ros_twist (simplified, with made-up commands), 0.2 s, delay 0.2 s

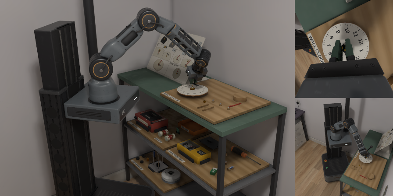R 445 307 94, -35 48 -80, 80 60 1, 12. Base. Camera 793 -1488 765, -30 87 -39, 95 31 -4

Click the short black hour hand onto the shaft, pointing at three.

twist: {linear: {x: 0.000, y: 0.000, z: 0.000}, angular: {x: 0.00, y: 0.00, z: 0.00}}
gripper: {position: 0.000}
cmd_vel: {linear: {x: 0.000, y: 0.000}, angular: {z: 0.00}}
